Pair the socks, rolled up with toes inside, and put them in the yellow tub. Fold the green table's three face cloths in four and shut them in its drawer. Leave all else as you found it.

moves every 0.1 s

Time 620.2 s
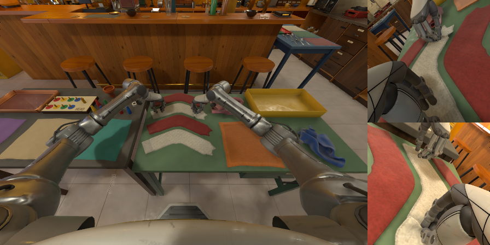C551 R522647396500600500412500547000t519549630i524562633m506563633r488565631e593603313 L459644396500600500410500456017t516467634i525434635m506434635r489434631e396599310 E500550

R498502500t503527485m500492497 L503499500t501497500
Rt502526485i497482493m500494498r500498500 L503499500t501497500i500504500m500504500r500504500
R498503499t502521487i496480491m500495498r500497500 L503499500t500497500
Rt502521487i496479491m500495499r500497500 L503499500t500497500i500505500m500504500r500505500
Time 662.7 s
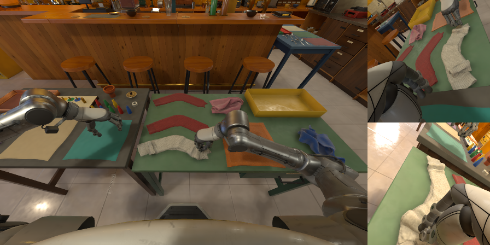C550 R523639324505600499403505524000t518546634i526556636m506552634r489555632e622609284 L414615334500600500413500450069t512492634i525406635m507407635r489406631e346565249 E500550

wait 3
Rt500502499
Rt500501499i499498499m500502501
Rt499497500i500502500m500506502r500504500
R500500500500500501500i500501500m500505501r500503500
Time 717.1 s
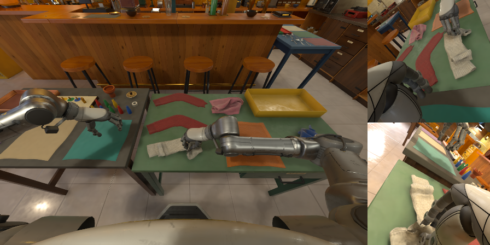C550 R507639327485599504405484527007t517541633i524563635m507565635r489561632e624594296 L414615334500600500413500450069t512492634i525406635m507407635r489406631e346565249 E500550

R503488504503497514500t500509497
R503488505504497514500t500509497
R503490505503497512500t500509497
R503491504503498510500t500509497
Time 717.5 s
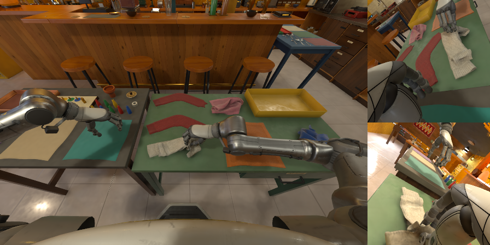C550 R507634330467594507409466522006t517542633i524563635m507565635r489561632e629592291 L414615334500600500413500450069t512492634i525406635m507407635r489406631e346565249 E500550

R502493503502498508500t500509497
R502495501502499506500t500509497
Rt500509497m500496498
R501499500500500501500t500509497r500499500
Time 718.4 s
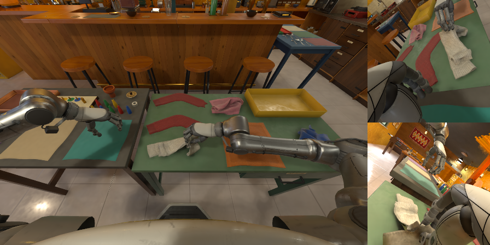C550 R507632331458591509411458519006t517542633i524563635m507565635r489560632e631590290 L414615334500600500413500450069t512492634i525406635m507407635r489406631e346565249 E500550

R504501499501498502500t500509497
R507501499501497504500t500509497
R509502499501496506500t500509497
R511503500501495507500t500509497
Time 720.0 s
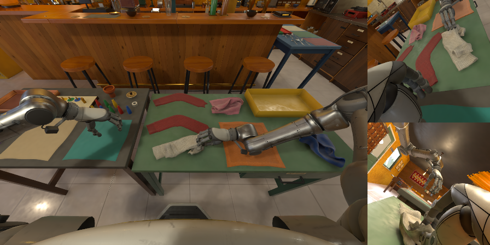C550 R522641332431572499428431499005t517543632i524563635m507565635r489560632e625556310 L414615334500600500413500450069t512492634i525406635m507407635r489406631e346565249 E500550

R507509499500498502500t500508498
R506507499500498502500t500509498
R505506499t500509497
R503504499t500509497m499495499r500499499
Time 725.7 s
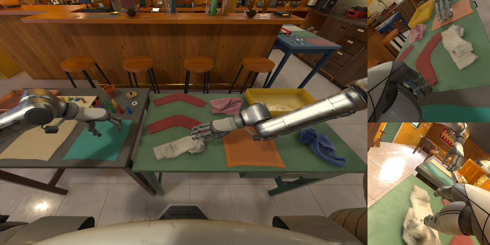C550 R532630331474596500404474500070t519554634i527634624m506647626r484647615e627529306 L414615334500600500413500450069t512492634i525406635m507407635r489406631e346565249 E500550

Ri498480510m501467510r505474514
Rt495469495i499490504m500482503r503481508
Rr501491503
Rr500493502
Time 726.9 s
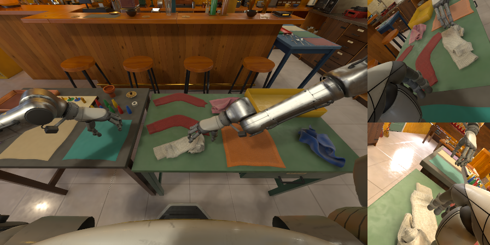C550 R521630331489599499401489497098t509495634i525609635m507609635r489607631e615526316 L414615334500600500413500450069t512492634i525406635m507407635r489406631e346565249 E500550

R491501499501499492500i500499500m500499500r500498500
R497506499t500505501i500496501m500498501
R500512500500500499500t500501500i500498500m500498500
R502520500t500502500
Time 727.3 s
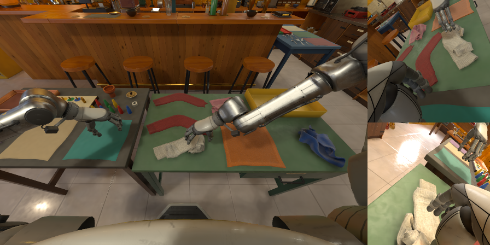C550 R519633331497600500400497497091t510499635i525605636m507606636r489606631e610526319 L414615334500600500413500450069t512492634i525406635m507407635r489406631e346565249 E500550

R501524499500500500500t500506501i500497501m500498500
R501525498t500499499i500500499
R501522499t499500500i500499500m500499500
R501518499t499495499i500503499m500501500
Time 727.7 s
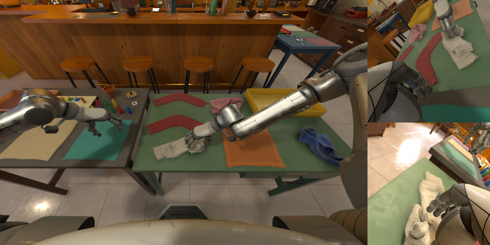C550 R519643331497600500400497497088t510499634i525604636m506604636r489606631e611536321 L414615334500600500413500450069t512492634i525406635m507407635r489406631e346565249 E500550

R501512499t500498499i500501500
hold
hold
hold
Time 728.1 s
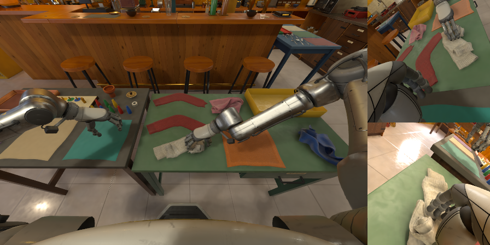C550 R519646331497600500400497497091t510497633i525605636m506605635r489606631e611540321 L414615334500600500413500450069t512492634i525406635m507407635r489406631e346565249 E500550

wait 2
Rt500503500i500499500m500498500r500498500
Rm500499500r500495500
Rt500508501i500497500m500498500r500494500
Rt500501500m500498500r500499500
Rt500502500i500499500r500499500
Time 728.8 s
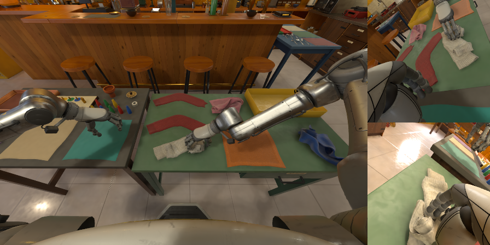C550 R519646331497600500400497497084t511502634i525602636m506603635r489601631e611540321 L414615334500600500413500450069t512492634i525406635m507407635r489406631e346565249 E500550

R500500499i500497500m500495500r500499500
Rt500504500i500498500m500499500r500496500
Rt500508500i500496500m500498500r500496500
Rt500501500i500498500m500497500r500499500
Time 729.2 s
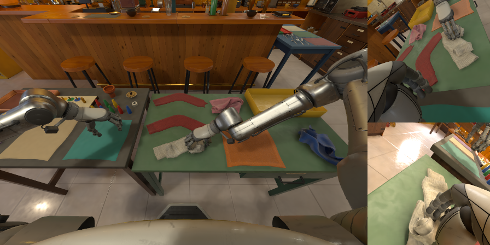C550 R519646331497600500400497497076t512508634i525599635m506601635r489597631e611540321 L414615334500600500413500450069t512492634i525406635m507407635r489406631e346565249 E500550

Rt500501500i500499500m500499500r500498500
Rt500504500i500497500m500497500r500497500
R500500499t500501500i500499500m500498500r500498500
Rt500501500i500496500m500495500r500498500
Ri500496500m500495500
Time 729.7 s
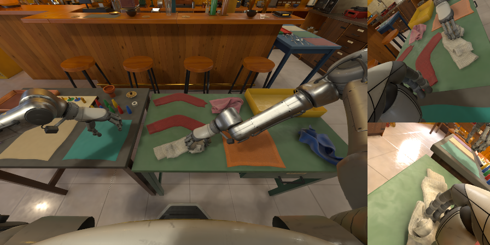C550 R518646331497600500400497497073t512509634i525597635m506599635r489595631e611540321 L414615334500600500413500450069t512492634i525406635m507407635r489406631e346565249 E500550

Rm500495500
Rt500504500m500499500r500497500
Rt500509500i500497500m500499500
Rt500509500i500496500m500499500r500497500
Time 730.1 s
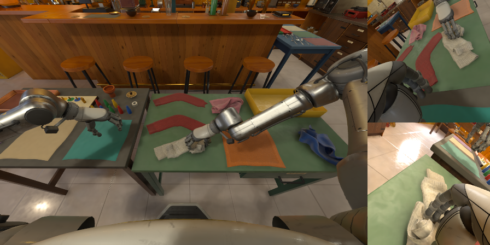C550 R518646331497600500400497497066t512512634i525594635m506595635r489592631e611540321 L414615334500600500413500450069t512492634i525406635m507407635r489406631e346565249 E500550

Rt500507499i500496500m500497500r500497500
Rt500505499i500495500m500496500r500496500
R500500500t500504500i500495500m500495500r500496500
Rt500504500i500495500m500496500r500496500
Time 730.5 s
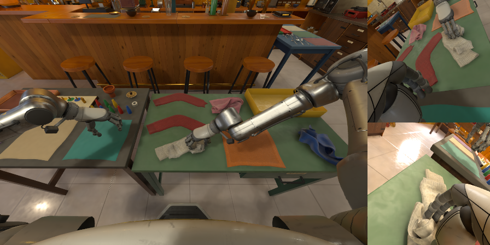C550 R518646331497600500400497497054t514520633i525589635m506592635r489588631e611540321 L414615334500600500413500450069t512492634i525406635m507407635r489406631e346565249 E500550

R500500499t500504500i500496500m500496500r500496500
Rt500503500i500496500m500496500r500496500
Rt500503500i500496500m500496500r500497500
Rt500503500i500496500r500497500
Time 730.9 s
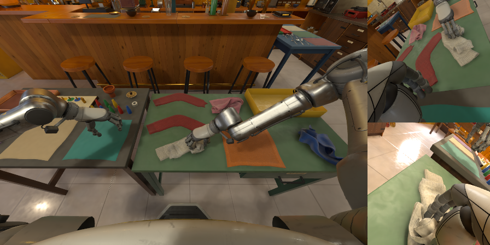C550 R518646331497600500400497497046t514523634i525585635m506588635r489583631e611540321 L414615334500600500413500450069t512492634i525406635m507407635r489406631e346565249 E500550

R500500499t500504499i500496499m500496500r500497500
Rt500504499r500497500
Rt500503500i500497500m500497500r500497500
R500500499t500502500i500497500m500497500
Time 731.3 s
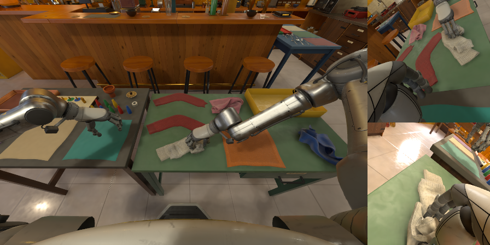C550 R518646331497600500400497497039t515527633i525581635m506584635r489580631e611540321 L414615334500600500413500450069t512492634i525406635m507407635r489406631e346565249 E500550

Rt500502500r500498500
Rt500503500i500497500m500497500r500498500
Rt500503500
R500500499t500503500i500497500m500498500r500498500
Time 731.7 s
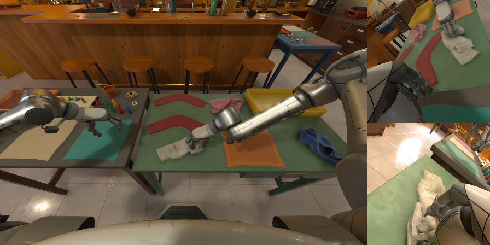C550 R518646331497600500400497497034t515530633i525578635m506581635r489577631e611540322 L414615334500600500413500450069t512492634i525406635m507407635r489406631e346565249 E500550

Rt500502500i500497500m500497500r499498500
Rt500502500i500497500r499497500
Rt500502499m500497500
Rt500503499i500497499r500498500
Rt500502499m500498500
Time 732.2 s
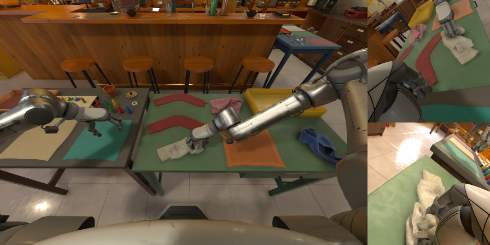C550 R517646331497600500400497497027t516533633i525575635m506578635r488573631e611541322 L414615334500600500413500450069t512492634i525406635m507407635r489406631e346565249 E500550

Rt499502500i500498500
Rt499501500r500499500
Rt499501500
Rt499501500i500498500m500498500r500499500
Rt499502500r500499500
Rt500502500
Rt500502500i500498500r500498500
Rt500502500m500498500
Rt500502500i500498500
Ri500498499m500498500r500499500
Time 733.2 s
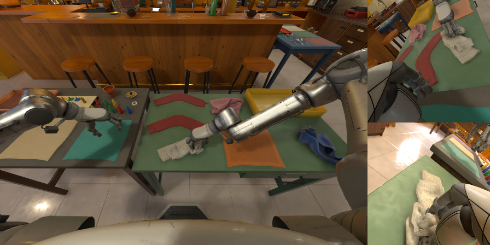C550 R517646331497600500400497497020t516537633i525571635m506574635r488570631e611541322 L414615334500600500413500450069t512492634i525406635m507407635r489406631e346565249 E500550

Ri500497499m500498500r500499500
Rt500502500r500498500
Rt500502499
Rt500502499m500499500
Rt499501499
Rt499501500m500499500
Rt499501500
Rt499501500
Rt499501500
Rt499501500
Rt499501500i500498500
Rt499501500
Rt499501500m500499500r500499500
hold
Rt500502499m500498500
Rt500502499r500499500
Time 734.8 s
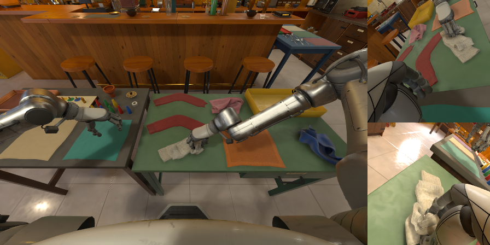C550 R517646331497600500400497497015t517539633i525569634m506571635r488567631e611541322 L414615334500600500413500450069t512492634i525406635m507407635r489406631e346565249 E500550

R501496500500500501500t499501500
R501492499500500503500t499501500
R500488499500500504500t499501500i500499500
R500484499500500505500i500498500
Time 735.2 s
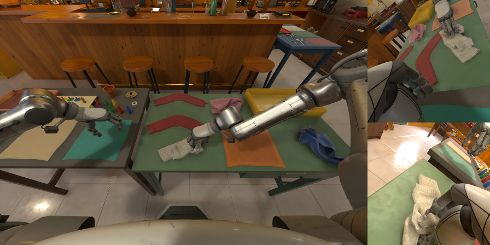C550 R517642331493600500400493497013t517540633i525568634m506570635r488567631e612539320 L414615334500600500413500450069t512492634i525406635m507407635r489406631e346565249 E500550

R500480499500500506500r500499500
R500478499500500508500t500502500m500499500
R499478500500500509500t500502500
R499478499499499509500t500502500
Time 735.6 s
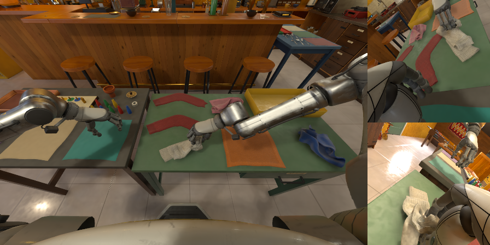C550 R516633331482598500402482497011t517541633i525567634m506570635r488566631e617536317 L414615334500600500413500450069t512492634i525406635m507407635r489406631e346565249 E500550

R498478499499499510500t500502499i499498500m500499500r500499500
R497479499499499511500t500502499
R496479498500499511500t499501500m500499500r500499500
R495479498500499511500t499501500
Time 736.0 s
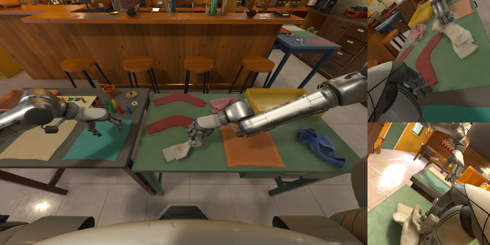C550 R514624331467595499406467495010t517541633i524566635m506569635r488565631e621534313 L414615334500600500413500450069t512492634i525406635m507407635r489406631e346565249 E500550

R494480498499499512500t499501500m500499500r500499500
R493480498499499512500t500502500i500499500
R493480498499499512500m500499500r500499500
R493480497500499511500i500498500m500499500r500499500
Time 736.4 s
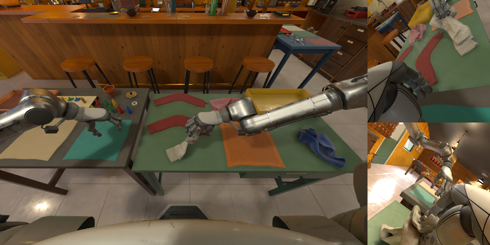C550 R510616330452588497412452494009t517542633i524566635m506568635r489564631e624537310 L414615334500600500413500450069t512492634i525406635m507407635r489406631e346565249 E500550

R493480498500499511500t500502499m500498500r500498500
R493480498499499511500t500502499i500498499
R493480498499499511500t500503499i500498499e503506498
R493480498499499510500t500502500e502504499
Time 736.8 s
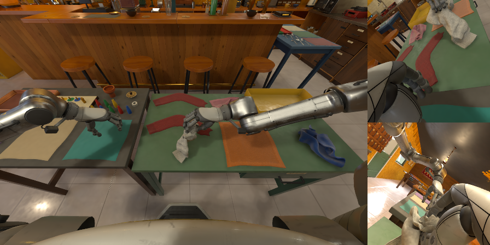C550 R506607330440580495420440494007t517543633i524564634m506567635r489562631e626539309 L414615334500600500413500450069t512492634i525406635m507407635r489406631e346565249 E500550

R493479498499499510500e502504499
R494480497499499509500e500503500
R493480497499499509500t500503499i500498500m500499500r500499500
R493481498500499509500t500503499
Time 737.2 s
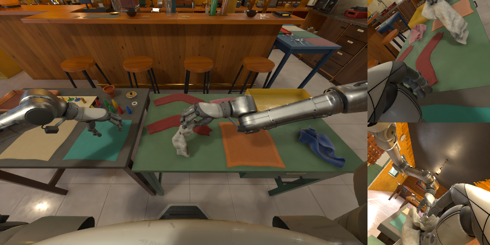C550 R502599329430571493429430493006t517543633i524564635m506567635r489562631e627541308 L414615334500600500413500450069t512492634i525406635m507407635r489406631e346565249 E500550

R494483498500499509500t500503499m500498500
R496486498500499507500t500503499
R497489498499499505500t500503499i500498499r500499500
R498492498499500504500t500503499i500497499
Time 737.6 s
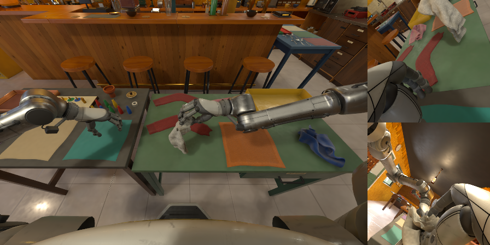C550 R500593329424565492435424493006t517543633i525564635m506566635r489561631e627543308 L414615334500600500413500450069t512492634i525406635m507407635r489406631e346565249 E500550

R499496499500500502500t500503499
Rt500503499
Rt500503499
Rt500503499
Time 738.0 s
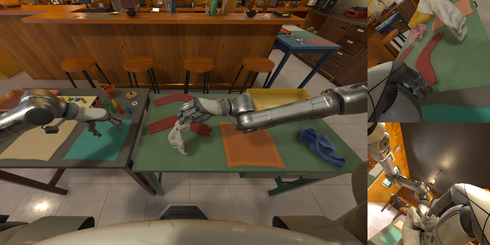C550 R500593329424564492436423493005t517543633i525563635m506566635r489561631e627543308 L414615334500600500413500450069t512492634i525406635m507407635r489406631e346565249 E500550

Rt500503499
Rt500503499
Rt500503499
Rt500503499
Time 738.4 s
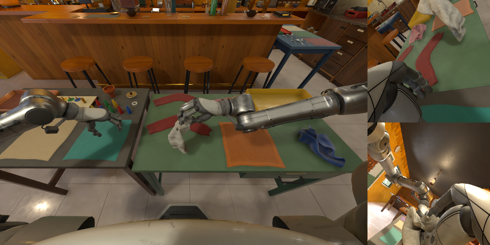C550 R500593329424564492436423493005t517543633i525563635m506566635r489561631e627543308 L414615334500600500413500450069t512492634i525406635m507407635r489406631e346565249 E500550

Rt500503499
Rt500503499
Rt500503499
R498497498t500503499
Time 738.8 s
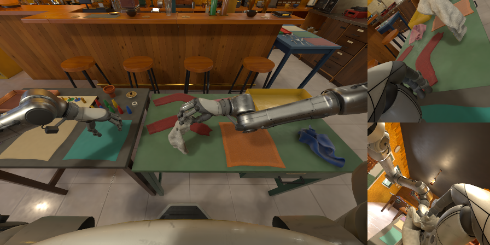C550 R500593329424564492436423493006t517543633i525563635m506566635r489561631e627543308 L414615334500600500413500450069t512492634i525406635m507407635r489406631e346565249 E500550

R493494498500500499500t500503499
R486490499500500498500t500503499
R481487499501500497500t500503499
R478486499501500496500t500503499
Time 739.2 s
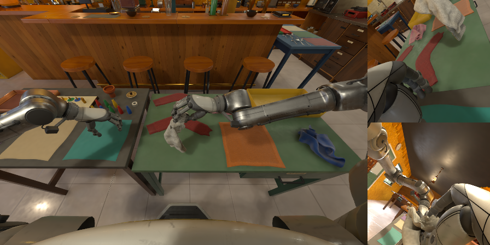C550 R493589329426567492433426493006t517543633i525563635m506566635r489561631e624543311 L414615334500600500413500450069t512492634i525406635m507407635r489406631e346565249 E500550

R477487498501500495500t500503499
R478489498501501495500t500503499
R481492499501501495500t500503499
R487494499501500495500t500503499
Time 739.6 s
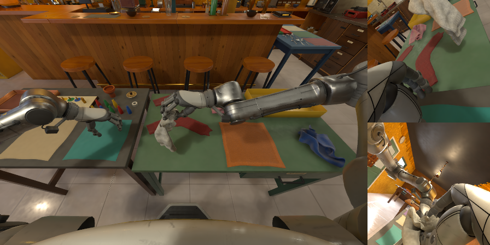C550 R484585329432573493428431492006t517543633i525563635m506566635r489561631e619543316 L414615334500600500413500450069t512492634i525406635m507407635r489406631e346565249 E500550

R491496499501500495500t500503499
R496499499501500495500t500503499
R500503499501501495500t500503499
R506509499501501495500t500503499
